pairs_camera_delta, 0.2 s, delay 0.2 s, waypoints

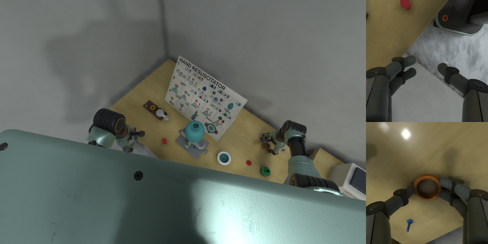R 469 132 893, 0 41 91, -22 -89 40, 39, tips 0 -29 145, 12 28 147, -12 28 147. L -228 95 712, 0 41 91, -3 91 -41, 34, tips 0 26 145, 12 -25 147, -12 -25 146. Base. Camera 1605, 0 -42 -91

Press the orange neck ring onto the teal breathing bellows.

R: position x=+6 y=-17 z=-29 rotation rx=+0.1 ry=-0.2 rz=+0.1 grip=-15 thumb thumb_x=+0 thumb_y=+11 thumb_z=-3 index index_x=+0 index_y=-8 index_z=-2 middle middle_x=+0 middle_y=-9 middle_z=-2 | L: position x=+0 y=+0 z=+0 grip=-1 thumb thumb_x=+0 thumb_y=+0 thumb_z=+1 index index_x=+0 index_y=+0 index_z=+0 middle middle_x=+0 middle_y=+0 middle_z=+0 | base forward=+0 left=+0 turn_left=+0.0
